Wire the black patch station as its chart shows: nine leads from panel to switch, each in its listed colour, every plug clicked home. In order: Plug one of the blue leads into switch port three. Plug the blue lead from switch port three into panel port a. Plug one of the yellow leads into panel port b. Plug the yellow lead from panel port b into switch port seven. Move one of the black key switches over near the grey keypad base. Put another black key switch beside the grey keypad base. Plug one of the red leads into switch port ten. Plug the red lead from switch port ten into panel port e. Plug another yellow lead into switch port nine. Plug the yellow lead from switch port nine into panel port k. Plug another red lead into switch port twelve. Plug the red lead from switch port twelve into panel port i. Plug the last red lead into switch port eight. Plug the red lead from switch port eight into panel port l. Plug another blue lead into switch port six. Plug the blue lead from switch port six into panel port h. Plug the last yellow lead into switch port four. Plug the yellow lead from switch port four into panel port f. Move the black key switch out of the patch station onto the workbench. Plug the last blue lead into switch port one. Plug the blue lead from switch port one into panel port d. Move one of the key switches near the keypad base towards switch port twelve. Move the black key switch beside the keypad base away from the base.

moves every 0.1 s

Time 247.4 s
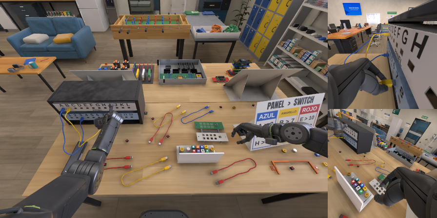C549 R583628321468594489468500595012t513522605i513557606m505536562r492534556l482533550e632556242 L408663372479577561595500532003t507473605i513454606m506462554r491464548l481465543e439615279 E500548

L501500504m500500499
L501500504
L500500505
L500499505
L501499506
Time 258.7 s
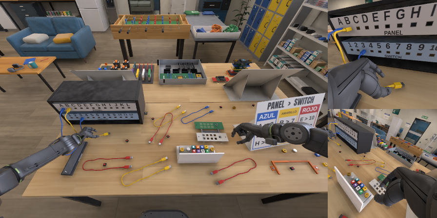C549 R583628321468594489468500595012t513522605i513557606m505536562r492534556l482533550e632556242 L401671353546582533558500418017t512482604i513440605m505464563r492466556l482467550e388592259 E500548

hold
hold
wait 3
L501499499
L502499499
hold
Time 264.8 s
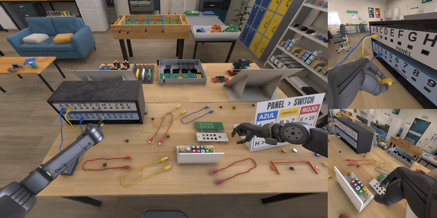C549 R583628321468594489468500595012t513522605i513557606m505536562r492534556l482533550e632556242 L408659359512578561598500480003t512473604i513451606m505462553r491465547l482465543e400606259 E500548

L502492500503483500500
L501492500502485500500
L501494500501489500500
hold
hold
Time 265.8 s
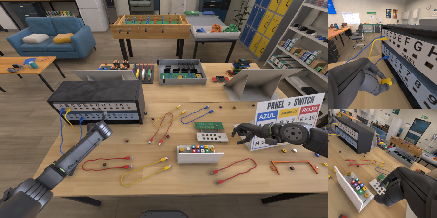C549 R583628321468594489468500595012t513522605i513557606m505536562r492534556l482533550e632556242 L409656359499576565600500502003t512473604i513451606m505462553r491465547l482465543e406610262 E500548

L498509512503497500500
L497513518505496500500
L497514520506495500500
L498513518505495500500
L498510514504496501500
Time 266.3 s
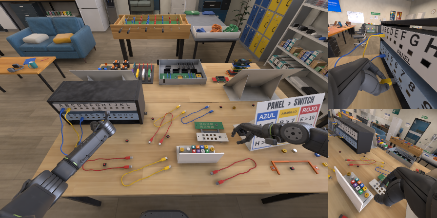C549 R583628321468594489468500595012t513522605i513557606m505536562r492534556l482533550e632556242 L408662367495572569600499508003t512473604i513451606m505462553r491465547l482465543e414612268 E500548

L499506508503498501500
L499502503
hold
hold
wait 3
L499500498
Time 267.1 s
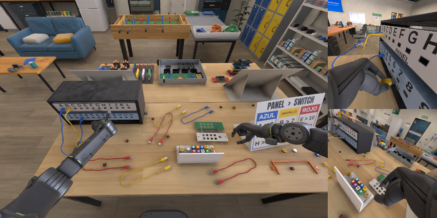C549 R583628321468594489468500595012t513522605i513557606m505536562r492534556l482533550e632556242 L408663369493570571600500509003t512473604i513451606m505462553r491465547l482465543e416612270 E500548

hold
Lt503487496r500499500
L499499499
hold
hold
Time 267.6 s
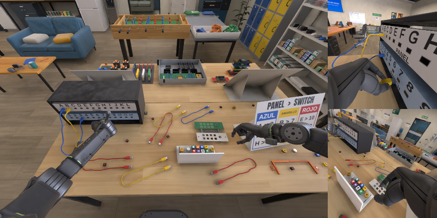C549 R583628321468594489468500595012t513522605i513557606m505536562r492534556l482533550e632556242 L407663369493570571600500509003t513473604i513451606m505462553r491464547l482465543e416612270 E500548

L500499502
L500499504e501496507
L500499505500499499500
L499499505
L499499504
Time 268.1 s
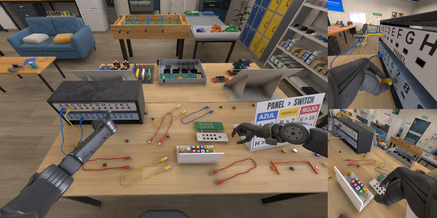C549 R583628321468594489468500595012t513522605i513557606m505536562r492534556l482533550e632556242 L407663371493570571599500510003t513473604i513451606m505462553r491464547l482465543e417611272 E500548

L499499503
L500499503
L500499503
L500499503
L500499503
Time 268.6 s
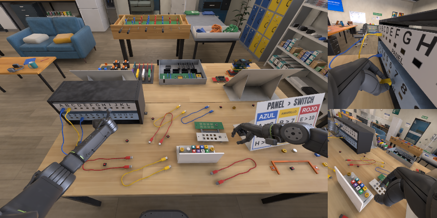C549 R583628321468594489468500595012t513522605i513557606m505536562r492534556l482533550e632556242 L407663373493571571599499510003t512473604i513451606m505462553r491464547l482465543e418611274 E500548

hold
Lt501487496
hold
hold
L500501501t504480493i504520492
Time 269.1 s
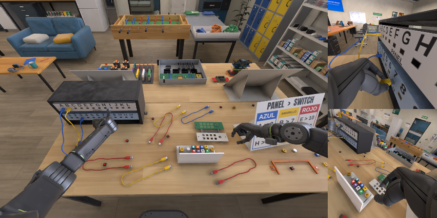C549 R583628321468594489468500595012t513522605i513557606m505536562r492534556l482533550e632556242 L408663373493571570599499510003t511472604i513451606m505462553r491464547l482465543e418611274 E500548

L500502502t504474489i505526487
L500502503t505473488i506527486
hold
L501501503
L501500504
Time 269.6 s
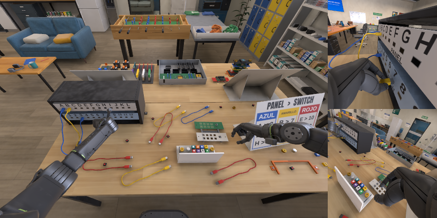C549 R583628321468594489468500595012t513522605i513557606m505536562r492534556l482533550e632556243 L407663374493571570599500510002t510471604i513451606m505462553r491464547l482465543e419611275 E500548

L501500504
L501500505500501500500
L501500503
hold
hold
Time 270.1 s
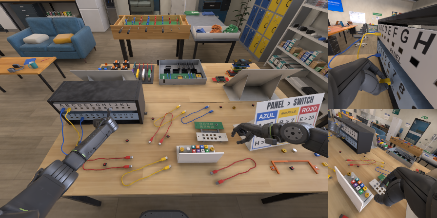C549 R583628322468594489468500595012t513522605i513557606m505536562r492534556l482533550e632557243 L408663374493571570599500510001t510470604i513451606m505462553r491464547l482465543e419611276 E500548

hold
Lt504481493i504522491
L501500502t504486495i503517493
Lt503490497i502514495
L501500501t503493498i502511496
Lt503495499i502510497m500500501
L500500500t502496499i501509497m500500502r500501501l500501501
Lt502497500i501508498m500501503r500501502l501501502
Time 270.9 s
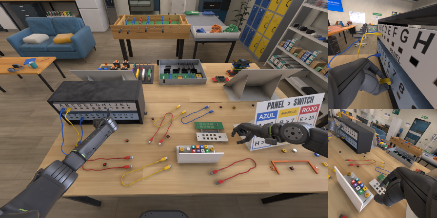C549 R583628321468594489468500595012t513522605i513557606m505536562r492534556l482533550e632556243 L408663374493571570600500510003t511471604i513449606m505462554r491464548l482465544e419611275 E500548

Li501507498m500501503r500501503
L500500500500500500500t502497500i501506499m500501503r500501503l501501502
Lm500500503l500501502
L500500499t501497499r500500502l500501502
Li501505498m500500502r500500502l500500502
Lt501498499
Lm500500501
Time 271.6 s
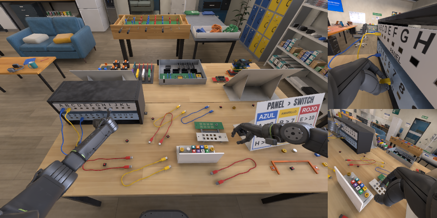C549 R583628321468594489468500595012t513522605i513557606m505536562r492534556l482533550e632556242 L407663374493571570600500510003t511472604i513449606m505464559r492466553l482467548e419611275 E500548

Lm500500501
L500500498501501500500r500500501
L500500497501502500500
L500500496502503500500
L499500493503504500500l500500501
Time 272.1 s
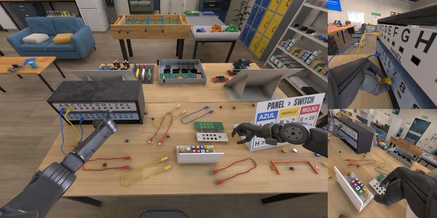C549 R583628321468594489468500595012t513522605i513557606m505536562r492534556l482533550e632556242 L408664373495570572600500507004t512473604i513449606m505463560r492466554l482467548e418611273 E500548

L499501491504505500500
L499501489505506500500
L499501488505507500500
L499501488505508500500
L499501489505507500500
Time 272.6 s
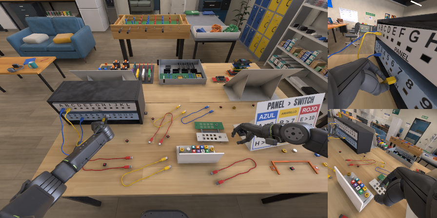C549 R583628321468594489468500595012t513522605i513557606m505536562r492534556l482533550e632556242 L408664369502565576600500497002t512472604i514451605m505463560r492466554l482467549e413612267 E500548

L500501492503505500500
Lt501499500i500502500
hold
hold
hold
L499500498503504500500t500498500i500503499
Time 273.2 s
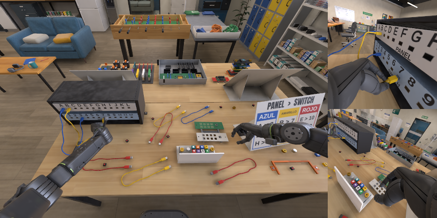C549 R583628321468594489468500595012t513522605i513557606m505536562r492534556l482533550e632556242 L408664368504563577600500494000t513470604i514453605m505463560r492466554l482467549e411612264 E500548

L499500499506508499500t500496499i500505498m500500499r500500499l501500499e498503490
L499500501506509499500i501505498m500500498r500500498l501500498
L499500504505507499500t500496499e504505495
L499500507503504500500m500500498r500500498l500500498e508505500
L500500509t501495498i501506498m500500498r500500498e510505504
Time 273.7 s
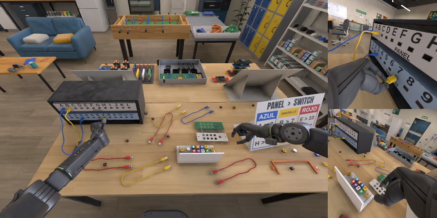C549 R583628321468594489468500595012t513522605i513557606m505536562r492534556l482533550e632556243 L408664369513558581599500484000t512470604i514454605m506463558r492466552l482467547e411614262 E500548

L502500510t502493498i501507498m500500498r500500498l500500498e510503507
L503499512t502491498i501507498m500500497r500500498
L503499514t502490497i501508497r500499498l500499498
L504500516t502489497i502509497m500500498
L504500518t502488496i502510496m500499498r500499498
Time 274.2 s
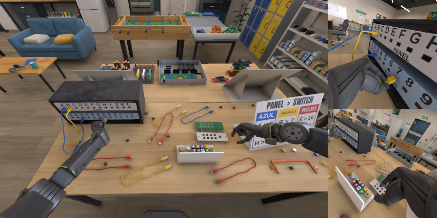C548 R583628322468594489468500595012t513522605i513557606m505536562r492534556l482533550e632557244 L408664372513557581599500484000t512470604i514455605m506463555r492465549l482466544e414615265 E500548

L503501517l500499499
Lr500499499
L505501516
hold
hold
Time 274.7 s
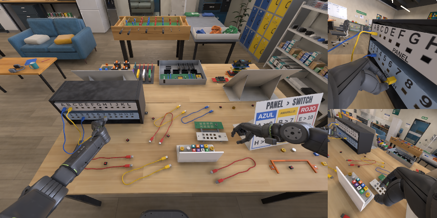C548 R583628323468594490468499595012t513522605i513557606m505536562r492534556l482533550e632557245 L408664374512558581599500485000t512470604i514455604m506462553r492464547l482465543e415615267 E500548

L504501511
L503500506
L502500502
L502500499
L502500499t502494498i501505498m500500501r500501501l500500501
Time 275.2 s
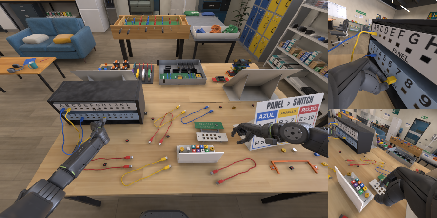C549 R583628322468594489468500595012t513522605i513557606m505536562r492534556l482533550e632557243 L407664371512558581599500485000t512470604i514454605m506462553r492464547l482465543e413614263 E500548

Lt501502500i499496500m500501505r500501504l500501503
Lt501507501i499491501m500500506r500502507l500502504
Lt500509501i499490501m500501504l501502505
Li499491500m500500502r500500503
Lt500503500m500500502r500500502l501501502
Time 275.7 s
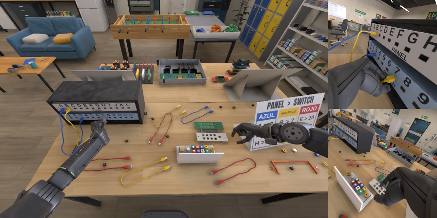C549 R583628321468594489468500595012t513522605i513557606m505536562r492534556l482533550e632556242 L408664370513557581599500484011t512477605i513444605m506463559r492466554l482467549e413615262 E500548

Li500499500l500500501
L499499498m499500502l500500501
L499498496i500502500
L499496493
L498492488i500501500m500500501
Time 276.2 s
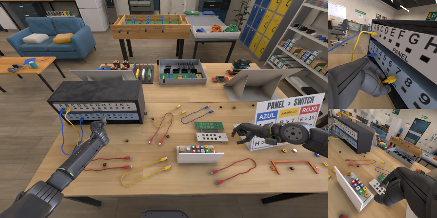C549 R583628321468594489468500595012t513522605i513557606m505536562r492534556l482533550e632556242 L407664369513557581599500484012t513478605i513443605m505463561r492466555l482467550e412614261 E500548

L497489484
L496485478
L495481473
L494477468
L495476464500502500500t500503500i500497500
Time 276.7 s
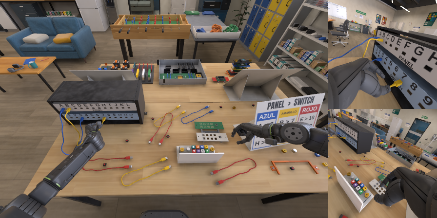C549 R583628321467594489468500595012t513522605i513557606m505536562r492534556l482533550e632556242 L406657360513557581599500484012t513478605i513443605m505463562r492466555l482467550e404613251 E500548

L504481461496508501500t500504500i500496500
L514487460493516502500t500504500
L524492458490523503500
L528494457488527504500e463459481
L527495459488526505500
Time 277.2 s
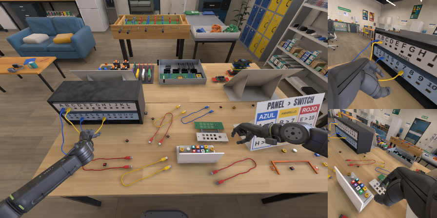C549 R583628321467594489468500595012t513522605i513557606m505536562r492534556l482533550e632556242 L413651342528566569592501462018t512482605i513440605m505463562r492466555l482467550e391601238 E500548

L525495463490524505500
L521496468491520504500
L518497473493517504500
L511498482
L505499491498506501500
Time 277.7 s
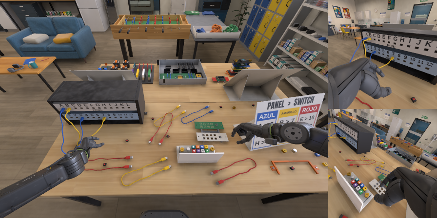C549 R583628321468594489468500595012t513522605i513557606m505536562r492534556l482533550e632556242 L422650329541576551578500437018t512482605i513439605m505463562r492466555l482467550e382588236 E500548

hold
hold
L500500499500500500500
hold
L500499499
B500501500
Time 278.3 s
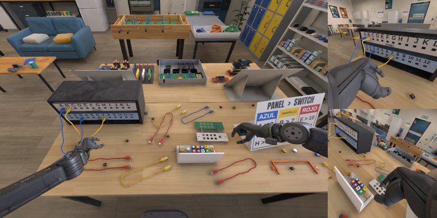C549 R583628321468594489468500595012t513522605i513557606m505536562r492534556l482533550e632556242 L423650328541577549577500436018t512482605i513439605m505463562r492466555l482467550e381587235 E500548

B498508500
B494522500
B490536500
B487547500
B486551500
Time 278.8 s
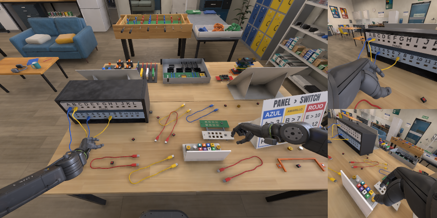C549 R581628321467594489468500595012t513522605i513557606m505536562r492534556l482533550e630556242 L421649328541577549577500436018t512482605i513439605m505463562r492466555l482467550e379587235 E500548

B487550500
B489542500
B492530500
B496515500
hold
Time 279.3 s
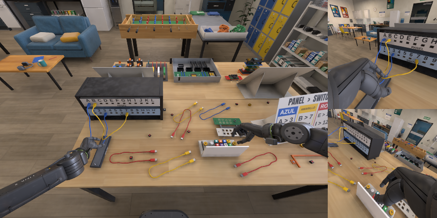C549 R584628322468594489468500595012t513522605i513557606m505536562r492534556l482533550e635556243 L424650328542576549577500436018t512482605i513439605m505463562r492466555l482467550e384587236 E500548

hold
hold
hold
hold
hold
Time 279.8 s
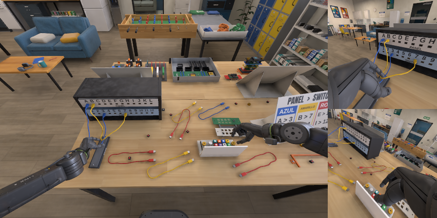C549 R583628321467594489468500595012t513522605i513557606m505536562r492534556l482533550e632556242 L422649328541577549577500436018t512482605i513439605m505463562r492466555l482467550e381587235 E500548

hold
hold
hold
hold
hold
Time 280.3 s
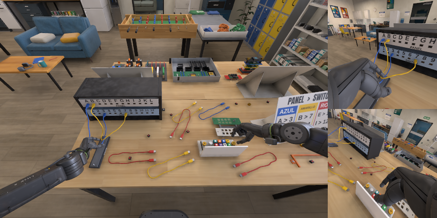C549 R583628321467594489468500595012t513522605i513557606m505536562r492534556l482533550e632556242 L422649328541577549577500436018t512482605i513439605m505463562r492466555l482467550e381587235 E500548

hold
L505502491
L511504482500499501500
L520507471499499501500
L528510467498498502500
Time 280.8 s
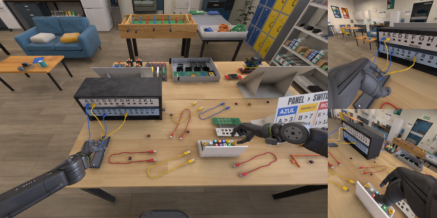C549 R583628321468594489468500595012t513522605i513557606m505536562r492534556l482533550e632556242 L426651323540577549577500436018t512482605i513439605m505463562r492466555l482467550e382588233 E500548

L543516474497498502500
L555522486497497502500e537553498
L563525503496497503500e551562509
L566525517496497503500e560561521
L564524530496497503500e564554530
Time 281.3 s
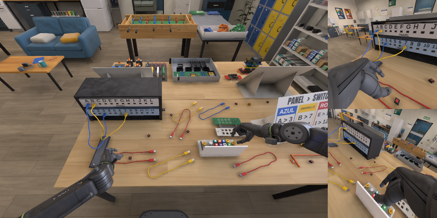C549 R583628321468594489468500595012t513522605i513557606m505536562r492534556l482533550e632556243 L448660319535581547580500440018t512482605i513439605m505463562r492466555l482467550e399610233 E500548

L559522538497497502500e563543538
L548517544497498502500
L537513546
L526509544498499501500
L519507540
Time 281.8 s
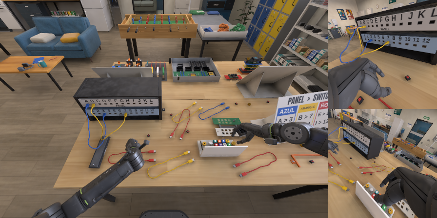C549 R583628321468594489468500595012t513522605i513557606m505536562r492534556l482533550e632556242 L469668338531584545582500443018t512482605i513439605m505463562r492466555l482467550e423623250 E500548

L513504532499499500500
L509503525
L504502514
L501500506
hold
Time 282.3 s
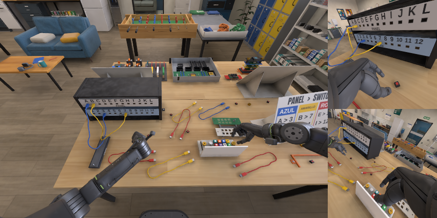C549 R583628321467594489468500595012t513522605i513557606m505536562r492534556l482533550e632556242 L473670348530585544582500443018t512482605i513439605m505463562r492466555l482467550e430624258 E500548

hold
hold
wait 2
L502505505e503498508
L505510511500501500500
L507515517500502500500
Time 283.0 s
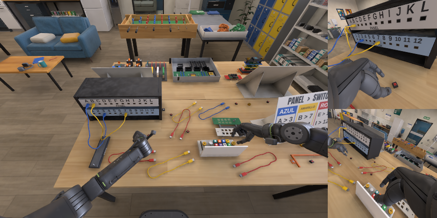C549 R583628321468594489468500595012t513522605i513557606m505536562r492534556l482533550e632556242 L475672351531585544582500443018t512482605i513439605m505463562r492466555l482467550e432623260 E500548

L508518519500503500500
L507520517500503500500
L505520512
L502518506
L500514502
